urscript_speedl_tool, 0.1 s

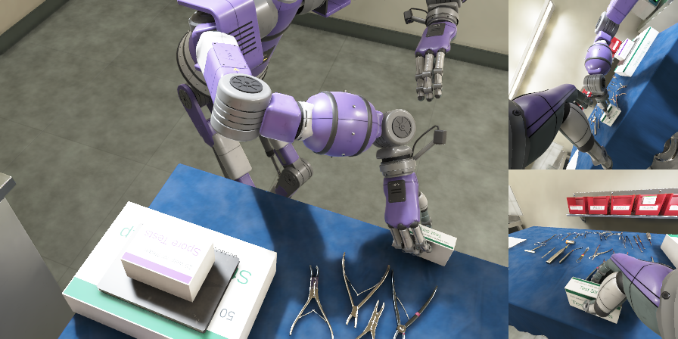R 324 808 533, 52 83 -22, -39 0 -92, 25, tips 16 25 124, 21 66 125, 4 65 125, -13 64 122. L 366 678 813, 14 80 -58, 54 43 72, 96, tips 15 12 123, 21 -106 124, 4 -106 125, -13 -107 122. Camera 870, 0 75 66, 100 1 0

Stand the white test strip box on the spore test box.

speedl(in_tool([-0.011, 0.059, -0.143, 0.00, 0.00, 0.00]), a=5) # right
rq_move(227) # right
set_thumb([0.000, 0.000, 0.000]) # right
set_index([0.000, 0.000, 0.000]) # right
set_middle([0.000, 0.000, 0.000]) # right
set_ring([0.000, 0.000, 0.000]) # right
speedl(in_tool([0.000, 0.000, 0.000, 0.00, 0.00, 0.00]), a=5) # left
rq_move(0) # left
set_thumb([0.000, 0.000, 0.000]) # left
set_index([0.000, 0.000, 0.000]) # left
set_middle([0.000, 0.000, 0.000]) # left
set_ring([0.000, 0.000, 0.000]) # left
